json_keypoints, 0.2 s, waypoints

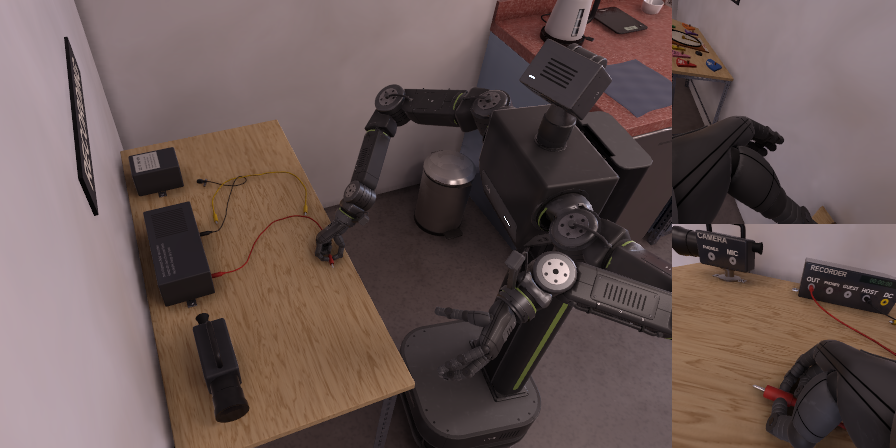R 502 -125 0, 2 50 -87, 100 -3 0, 2, tips 15 27 90, 16 47 91, 6 36 60, -8 34 53, -18 33 48. L 436 401 424, 88 -29 -38, -25 -96 16, 81, tips 13 10 103, 18 -89 104, 3 -89 105, -11 -90 102, -24 -88 86. Base. Camera 718 798 1168, -16 -66 -73, -98 21 3
{"right": {"points": [499.7, -185.4, 104.2, 490.9, -125.1, 0.2, 512.8, -125.8, 0.3], "thumb": [14.6, 27.1, 89.9], "index": [15.8, 47.0, 91.2], "middle": [5.7, 36.2, 60.1], "ring": [-8.3, 34.3, 52.9], "little": [-17.6, 32.9, 48.2]}, "left": {"points": [331.0, 435.9, 470.2, 423.8, 352.9, 432.4, 448.6, 449.0, 416.1], "thumb": [12.6, 10.3, 103.3], "index": [17.8, -89.0, 104.3], "middle": [3.3, -89.5, 105.3], "ring": [-10.6, -90.1, 102.1], "little": [-23.6, -87.9, 85.7]}, "base": [0.0, 0.0, 0.000]}

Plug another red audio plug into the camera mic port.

{"right": {"points": [499.2, -185.1, 107.6, 491.4, -124.8, 3.7, 511.4, -125.4, 3.7], "thumb": [15.7, 35.2, 86.3], "index": [17.5, 37.9, 87.1], "middle": [5.7, 36.2, 57.9], "ring": [-8.3, 34.3, 50.9], "little": [-17.0, 32.9, 47.0]}, "base": [0.0, 0.1, 0.000]}
